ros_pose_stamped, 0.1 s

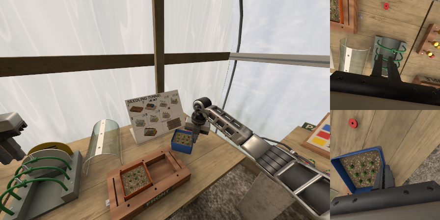R 527 -234 136, 3 4 -100, -47 -88 -5, 3. L 401 370 292, 0 0 -100, -34 94 0, 14. Base. Head -10 29. Camera 130 -15 557, 86 -14 -49, -17 -99 0
right_pose: {position: {x: 0.5269, y: -0.2343, z: 0.1357}, orientation: {x: -0.969, y: 0.245, z: -0.007, w: 0.024}}
right_gripper: {position: 0.0026}
left_pose: {position: {x: 0.4011, y: 0.3698, z: 0.2922}, orientation: {x: -0.174, y: 0.985, z: -0.002, w: 0.002}}
left_gripper: {position: 0.0137}
base: {forward: 0.0000, left: 0.0000, turn_left: 0.000}
head: {pan: -0.167, tilt: 0.510}

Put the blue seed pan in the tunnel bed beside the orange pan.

right_pose: {position: {x: 0.5178, y: -0.2097, z: 0.1374}, orientation: {x: -0.985, y: 0.171, z: -0.005, w: 0.027}}
right_gripper: {position: 0.0000}
left_pose: {position: {x: 0.4007, y: 0.3699, z: 0.2923}, orientation: {x: -0.174, y: 0.985, z: -0.002, w: 0.002}}
